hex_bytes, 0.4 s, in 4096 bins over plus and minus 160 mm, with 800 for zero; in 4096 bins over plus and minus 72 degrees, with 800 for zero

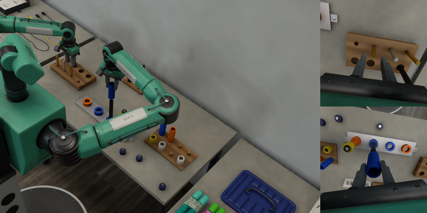R -86 1216 1317, 0 100 0, -93 0 38, 31. L -334 1345 1618, 1 100 0, -75 1 67, 33. Base. Camera 1477, 8 71 70, 99 -12 0

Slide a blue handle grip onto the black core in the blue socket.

80880A802800800800C4C7F98077FF800800800B24800800800
